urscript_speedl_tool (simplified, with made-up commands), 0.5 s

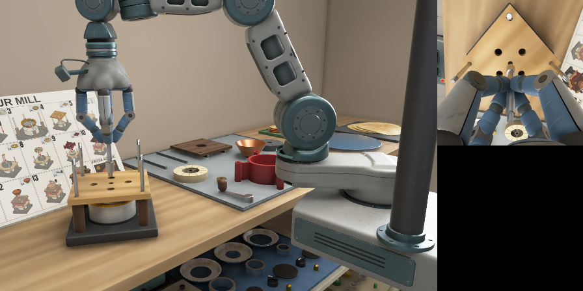R -232 192 811, 0 100 0, -22 0 98, 5, tips 0 -11 157, 12 0 157, 0 13 157, -12 0 158. Base. Camera 397, 0 26 97, 100 0 0

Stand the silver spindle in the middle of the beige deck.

speedl(in_tool([0.001, -0.001, 0.022, 0.00, 0.00, 0.00]), a=5)
rq_move(255)
set_thumb([0.000, 0.000, 0.000])
set_index([0.000, 0.000, 0.000])
set_middle([0.000, 0.000, 0.000])
set_ring([0.000, 0.000, 0.000])
set_base([0.000, 0.000, 0.000])
